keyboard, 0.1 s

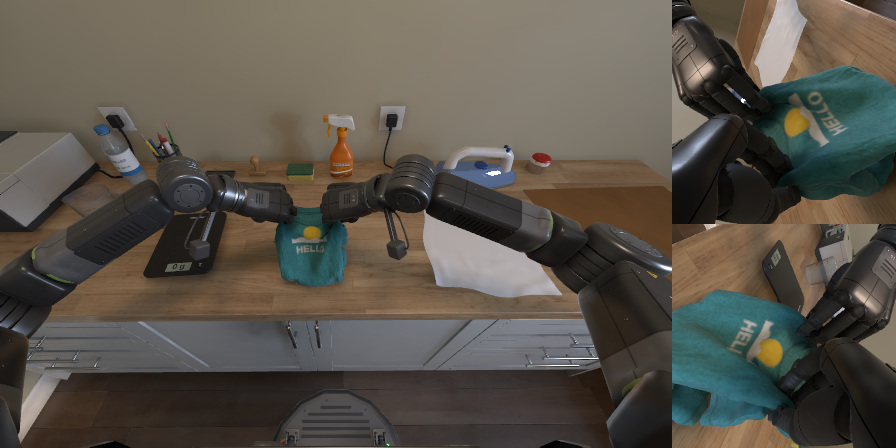R 6 423 396, -4 86 51, -100 -3 -2, 0, tips 16 44 124, 21 60 125, 2 51 127, -13 48 122, -27 50 110. L -127 423 396, 3 86 51, -100 3 2, 1, tips 15 -40 125, 20 -58 126, 5 -54 127, -13 -47 122, -28 -49 110. Base. Head 0 48. Camera 1480, 0 74 67, 100 0 0

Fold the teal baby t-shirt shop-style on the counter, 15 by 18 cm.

R> f1 s8 k1 L> f1 s7 k1 x1
